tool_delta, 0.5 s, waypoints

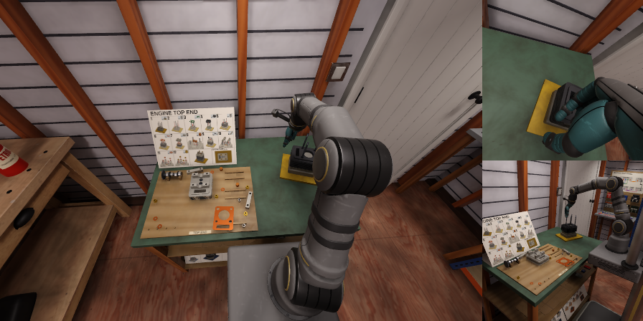R 187 499 521, -26 94 -22, 54 33 78, 10, tips 13 23 104, 13 54 104, 5 36 62. Base. Camera 744, 0 76 65, 100 0 0

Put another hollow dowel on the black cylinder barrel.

R526448575508482411503t499498500i499503501m500500501 B500500500
